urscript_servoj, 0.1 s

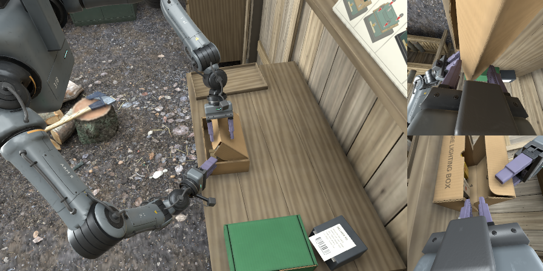R joints 46 45 -113 83 44 12 -26, 503 -131 96, 65 74 -15, 10 11 99, 20. L joints 90 10 -124 76 -25 16 -107, 548 -64 163, 4 -53 -85, 100 -2 6, 61. Torso joints 578. Base. Camera 444 -751 989, 4 65 -76, 99 -11 -5
servoj([0.7997, 0.7823, -1.9675, 1.4424, 0.7709, 0.2140, -0.4503]) # right
rq_move(202) # right
servoj([1.5719, 0.1828, -2.1610, 1.3252, -0.4385, 0.2848, -1.8756]) # left
rq_move(89) # left
set_torso([0.578])
set_base([0.000, 0.000, 0.0000])

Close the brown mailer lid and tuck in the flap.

servoj([0.6851, 0.7113, -1.9142, 1.2911, 0.9164, 0.3238, -0.4196]) # right
rq_move(194) # right
servoj([1.5681, 0.1985, -2.1725, 1.3724, -0.4146, 0.2166, -1.8973]) # left
rq_move(90) # left
set_base([0.000, 0.000, -0.0002])
